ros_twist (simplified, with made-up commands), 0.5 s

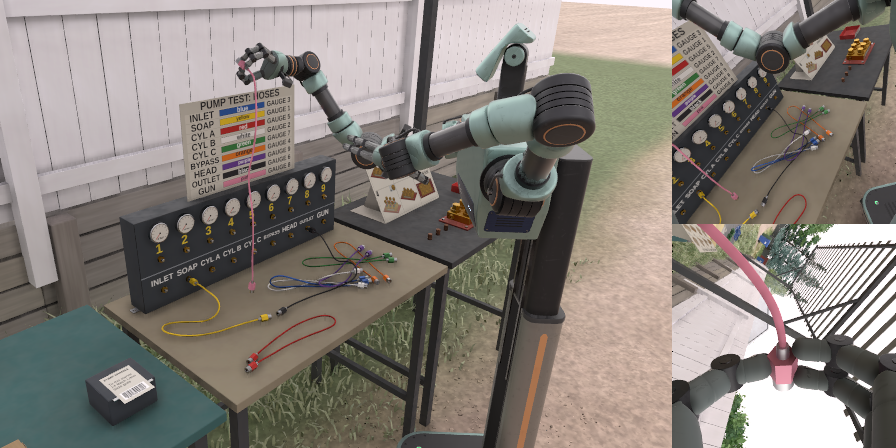R 737 -140 729, 67 73 11, -50 34 80, 13, tips 0 -16 129, 12 14 130, -12 13 130. L 352 99 553, 4 -94 -34, -91 11 -40, 126, tips 0 102 126, 12 -103 129, -12 -103 129. Base. Camera 455 1407 981, 1 -91 -42, -100 -2 3

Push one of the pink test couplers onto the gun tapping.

right_twist: {linear: {x: 0.035, y: 0.027, z: -0.078}, angular: {x: 0.07, y: 0.15, z: -0.01}}
right_gripper: {position: 0.000}
right_thumb: {thumb_x: 0.000, thumb_y: 0.000, thumb_z: 0.000}
right_index: {index_x: 0.000, index_y: 0.000, index_z: 0.000}
right_middle: {middle_x: 0.000, middle_y: 0.000, middle_z: 0.000}
left_twist: {linear: {x: -0.001, y: 0.000, z: 0.000}, angular: {x: 0.00, y: 0.00, z: 0.00}}
left_gripper: {position: 0.126}
left_thumb: {thumb_x: 0.000, thumb_y: 0.000, thumb_z: 0.000}
left_index: {index_x: 0.000, index_y: 0.000, index_z: 0.000}
left_middle: {middle_x: 0.000, middle_y: 0.000, middle_z: 0.000}
cmd_vel: {linear: {x: 0.000, y: 0.000}, angular: {z: 0.000}}
